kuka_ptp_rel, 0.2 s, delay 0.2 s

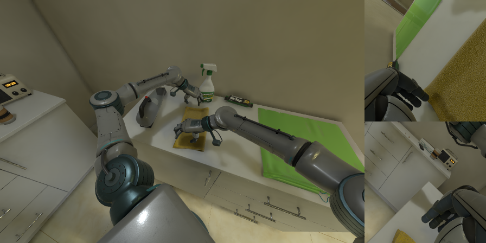R joints 108 -10 67 76 3 -51 -66, 334 294 76, -14 22 -97, -56 79 26, 61, tips 15 10 122, 21 85 123, 4 86 123, -13 85 120, -28 87 105. L joints 106 83 71 83 -42 -67 -50, 561 451 73, 21 13 -97, -57 82 -1, 60, tips 15 -10 122, 21 -85 123, 4 -85 123, -13 -86 120, -28 -86 105. Torso joints 711. Camera 104 58 566, 45 49 -74, 74 -68 0

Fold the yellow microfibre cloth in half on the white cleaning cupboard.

R: PTP_REL {A1 2.89, A2 4.49, A3 0.91, A4 4.17, A5 0.73, A6 -1.40, A7 1.34}
R: GRIP(60.9)
L: PTP_REL {A1 3.06, A2 3.94, A3 1.79, A4 3.84, A5 -0.31, A6 -5.33, A7 4.22}
